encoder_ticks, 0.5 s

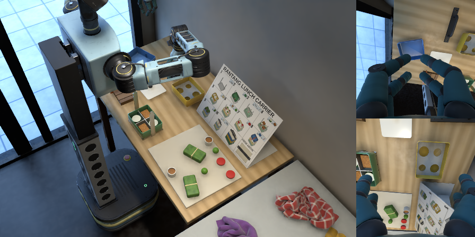R joints 96 25 -108 103 -88 74 -108, 430 -51 1033, 0 0 -100, 100 8 0, 112, tips 19 -78 124, 19 78 124, -19 77 124, -19 -78 124. L joints 102 65 -96 105 -84 93 -41, 466 305 1145, 0 0 -100, 17 -99 0, 15, tips 19 15 131, 19 -15 131, -19 -15 131, -19 15 131. Torso joints 831. Base. Camera -304 -1175 2312, 34 53 -78, 84 -54 0
3140,2338,821,3218,1046,2890,815,112,19,-78,124,19,78,124,-19,77,124,-19,-78,124,3208,2793,957,3239,1092,3110,1579,15,19,15,131,19,-15,131,-19,-15,131,-19,15,131,831,0,0,2048

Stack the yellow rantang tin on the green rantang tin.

3079,2310,793,3126,1010,2844,776,112,19,-78,124,19,78,124,-19,77,124,-19,-78,124,3208,2792,957,3239,1092,3110,1579,15,19,16,131,19,-15,131,-19,-15,132,-19,15,131,831,0,0,2048
